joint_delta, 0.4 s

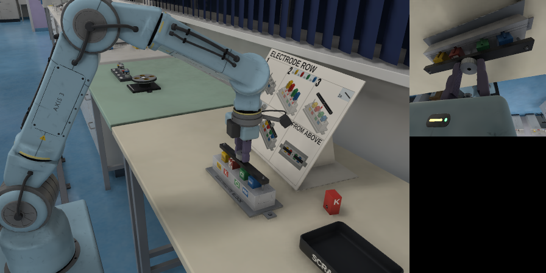R joints 14 22 0 96 -20 73 151, 538 -118 97, 0 0 -100, -9 -100 0, 28. Torso joints 385. Base. Camera 153 -728 484, 38 82 -43, 91 -42 -1

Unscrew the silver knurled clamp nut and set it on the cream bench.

R556514588480454512049472 B500500500
